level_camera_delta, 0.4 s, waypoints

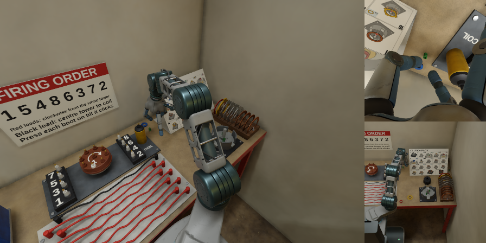R -155 570 715, -17 96 20, -92 -8 -39, 23, tips 0 -21 157, 124 0 138, 0 21 157, -123 0 139. Base. Camera 1567, 0 64 77, 100 0 0

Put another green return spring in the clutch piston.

R451561541481521495501t500500500i500500501m500500500r499500500 B500500500
